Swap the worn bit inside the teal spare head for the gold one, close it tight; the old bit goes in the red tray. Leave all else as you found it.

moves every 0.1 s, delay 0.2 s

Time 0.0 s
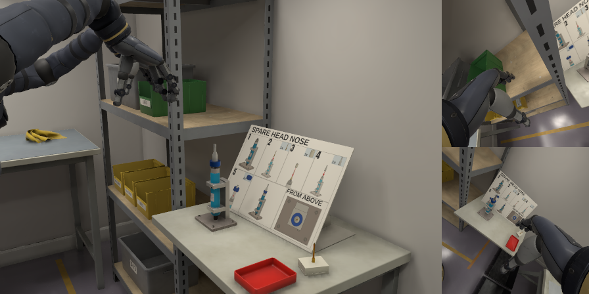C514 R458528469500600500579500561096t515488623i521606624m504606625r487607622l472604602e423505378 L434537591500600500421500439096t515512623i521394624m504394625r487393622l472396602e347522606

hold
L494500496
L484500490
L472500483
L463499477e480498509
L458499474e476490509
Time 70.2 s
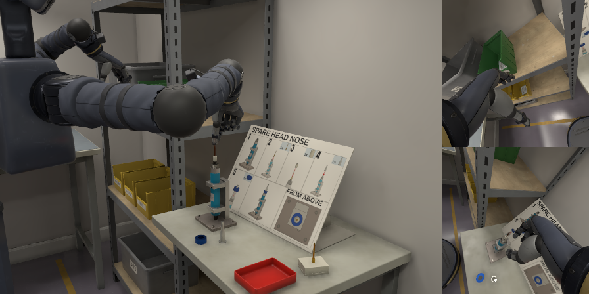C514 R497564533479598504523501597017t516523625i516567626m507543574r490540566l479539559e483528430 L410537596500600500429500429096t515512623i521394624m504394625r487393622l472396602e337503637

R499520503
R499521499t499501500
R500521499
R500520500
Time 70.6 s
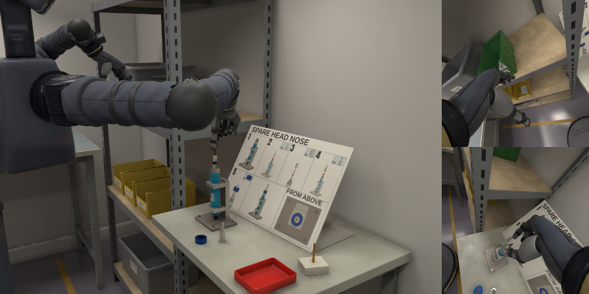C514 R496571541479598504523500597013t516526624i516565625m506543574r490540566l479539559e487528436 L410537596500600500429500429096t515512623i521394624m504394625r487393622l472396602e337504637

R500516500
hold
R500502500
hold
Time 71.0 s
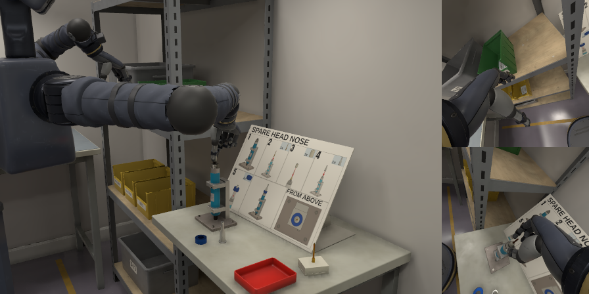C514 R496580540479598505523500597014t515526624i516566625m506544574r490540566l479539559e487529436 L410537596500600500429500430096t515512623i521394624m504394625r487393622l472396602e337504637

hold
Rt500505500i500496500
R500499499
Ri500496500
Rt500504500i500496500
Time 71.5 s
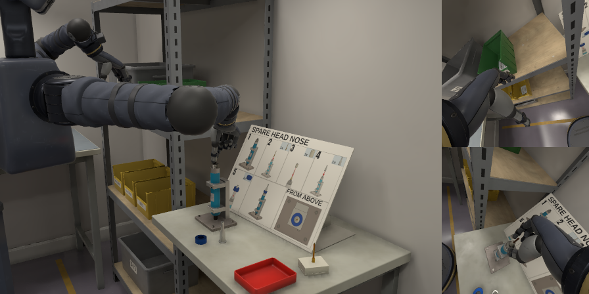C514 R496581540479598505523500597012t515527624i516565625m506544574r490540566l479539559e487529436 L410537596500600500429500430096t515512623i521394624m504394625r487393622l472396602e337504637

Rt500504500i500496500
Ri500495500
Rt500504500i500495500
Rt500504500i500495500
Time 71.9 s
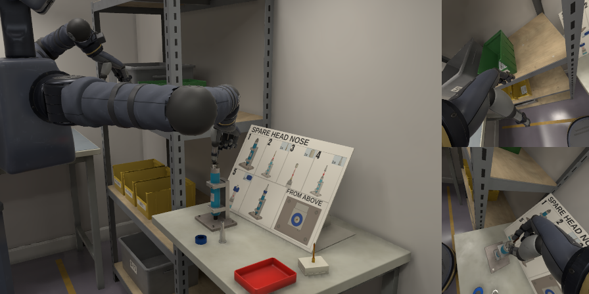C514 R496580540480598505523500597004t515533624i516560625m506543574r490540566l479539559e486529436 L410537596500600500429500430096t515512623i521394624m504394625r487393622l472396602e337504637

Rt500502499i500497499
Rt501504498i501496498m501500497r500500498l500501498
R500497500t500506498i501494498r500500497
R500490500m500500497l501500497
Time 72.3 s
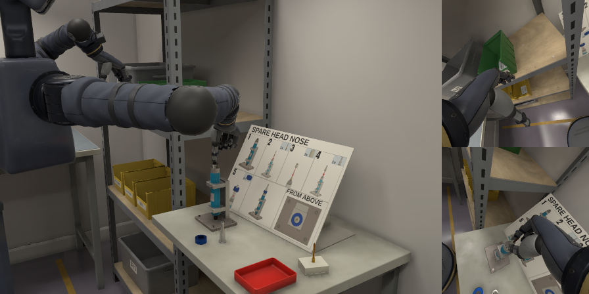C514 R496580540480598505523500597001t515535625i516557626m506543574r490540566l479539559e486529436 L410537596500600500429500430096t515512623i521394624m504394625r487393622l472396602e337504637

R500483500m500500497r500500497l501500498
R499481500
R499480500
R500480500
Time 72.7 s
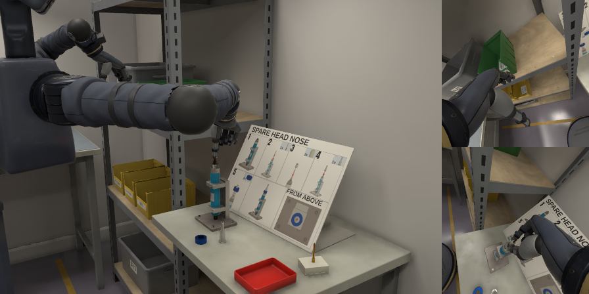C514 R496578540480598505523500597000t514535624i516557626m506544571r490540563l479539557e486529436 L410537596500600500429500430096t515512623i521394624m504394625r487393622l472396602e337504637

R502482497
R507485490
R514491480
R522499468
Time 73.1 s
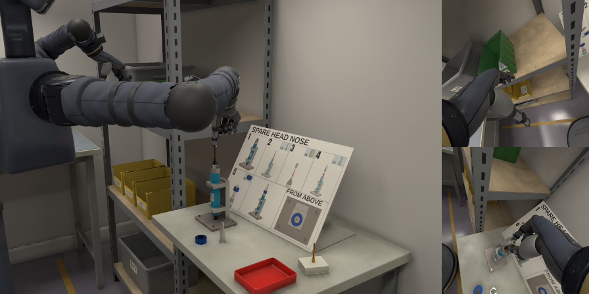C514 R496568540480598505523500597000t514535624i516557626m506544569r490540561l479540556e486528436 L410537596500600500429500430096t515512623i521394624m504394625r487393622l472396602e337504637

R527509461t502506499m500500499r500501499l500501499
R528517460
R524526465
R517537475
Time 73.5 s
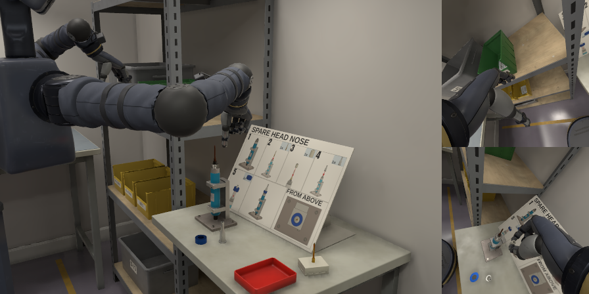C514 R505568528480598505523500597000t514535624i516557626m506544569r490540561l479540555e481529428 L410537596500600500429500430096t515512623i521394624m504394625r487393622l472396602e337504637

R510546485
R505550494
R501552498
R499552500
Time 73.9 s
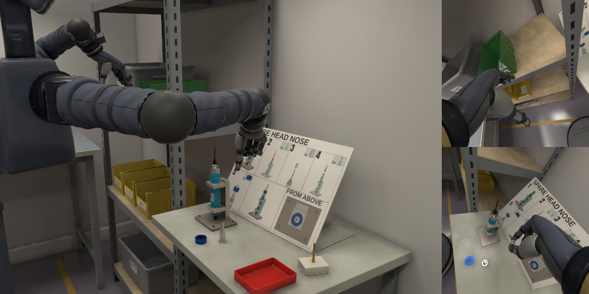C514 R513583516479598505523500597000t515535625i516557626m506544569r490541561l479541555e477530423 L410537596500600500429500430096t515512623i521394624m504394625r487393622l472396602e337504637

R500552500
R500552500
R500550500e512506514
R500545500e511506515
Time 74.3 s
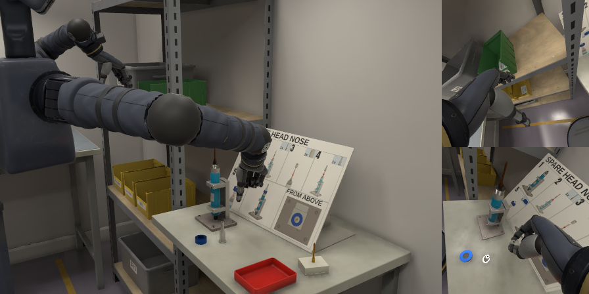C514 R513605516479598505523500597000t515535625i516557626m506544569r490541561l479541555e480533427 L410537596500600500429500429096t515512623i521394624m504394625r487393622l472396602e337504637

R501535500e509506513
R499525499
R499515500
R500510500
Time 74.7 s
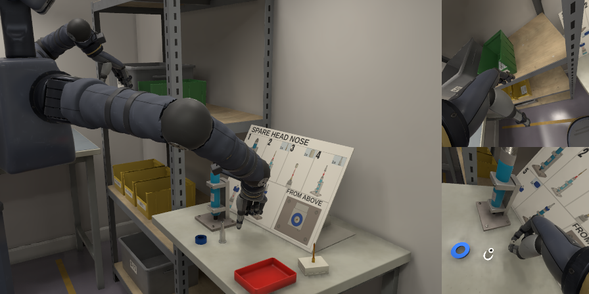C514 R513625516479598505523500597000t515535625i516557626m506544569r490541561l479541555e484536433 L410537596500600500429500429096t515512623i521394624m504394625r487393622l472396602e337504637

R500507500
hold
R500501500
hold
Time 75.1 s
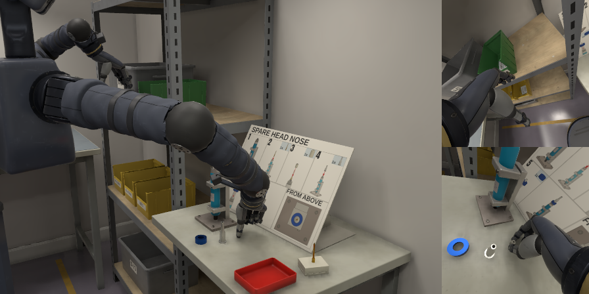C514 R513630516479598505523500597000t515535625i516557626m506544569r490541561l479541555e486537435 L410537596500600500429500430096t515512623i521394624m504394625r487393622l472396602e337504637

hold
Rt500503499i500496499
Rt500501500i500499500
Rt500499500i500501500
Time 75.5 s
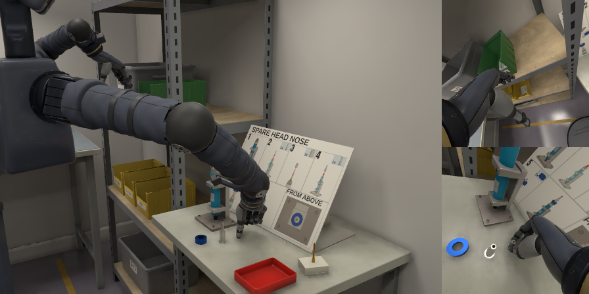C514 R513630516480598505523500597000t515535625i516557626m506544569r490541561l479541555e486537435 L410537596500600500429500430096t515512623i521394624m504394625r487393622l472396602e337504637

Rt500497500i500503500
Rt500496500i499504500
Rt500494500i499507500m500500501r500500501l500500501
Rt500494500m500500502r500500502l500500502
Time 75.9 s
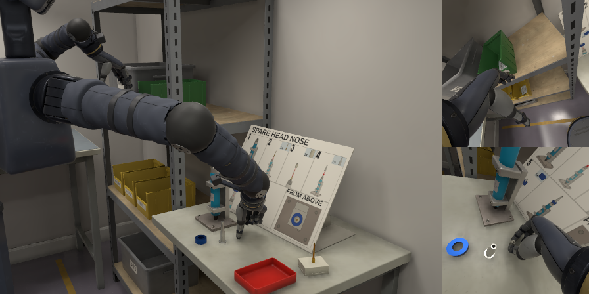C514 R513630516480598505523500597003t515533625i516559626m506544569r490541561l479541555e486537435 L410537596500600500429500430096t515512623i521394624m504394625r487393622l472396602e337504637

Rt500494500m500499503r500499503
Rm500499503r500499503l500500502
Rm500500502r500500502
R500496500m500500502r500500502l500500502
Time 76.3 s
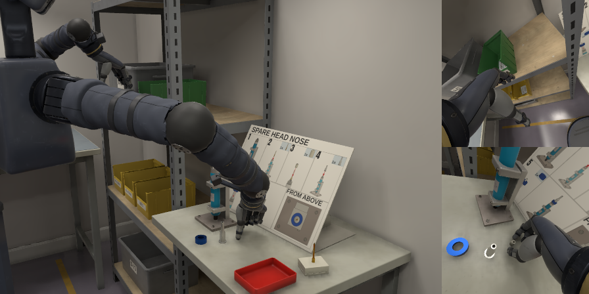C514 R513630516480598505523500597012t515527625i515565626m507543571r490540563l478540556e486537435 L410537596500600500429500430096t515512623i521394624m504394625r487393622l472396602e337504637

R500485500t500501500m500501502
R500474500t500503500l500499501
R499464500r500500501l501499501
R499457501499501499500
